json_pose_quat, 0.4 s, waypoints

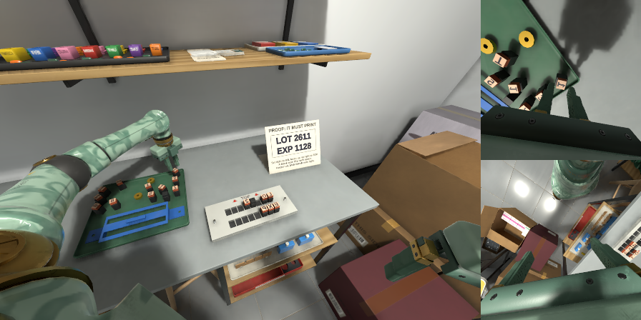R 329 -199 1057, -1 0 -100, 0 100 0, 110. L 501 528 872, 0 0 -100, 99 -11 0, 26. Base. Head 26 40. Camera 159 37 1344, 69 33 -64, 43 -90 0
{"right": {"position": [0.329, -0.199, 1.057], "rotation": [0.003, 0.000, -1.000, 0.001], "gripper": 0.110}, "left": {"position": [0.501, 0.528, 0.872], "rotation": [0.000, 0.744, 0.668, -0.001], "gripper": 0.026}, "base": [0.000, 0.000, 0.000], "head": [0.449, 0.700]}

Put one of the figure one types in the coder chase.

{"right": {"position": [0.328, -0.199, 1.057]}, "left": {"position": [0.502, 0.529, 0.870], "rotation": [0.000, 0.747, 0.665, 0.000]}, "head": [0.448, 0.700]}
